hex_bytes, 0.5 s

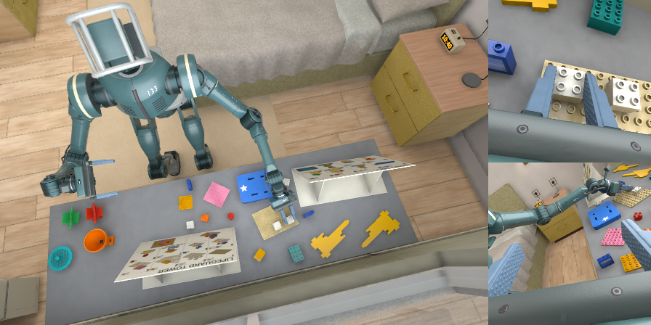R -506 955 313, 97 11 20, 16 30 -94, 110. L 183 1229 201, 34 57 -74, -91 0 -42, 30. Base. Camera 1256, -2 93 36, 100 2 0

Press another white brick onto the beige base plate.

8008008008008008000008E782077F7E888280E965800800800
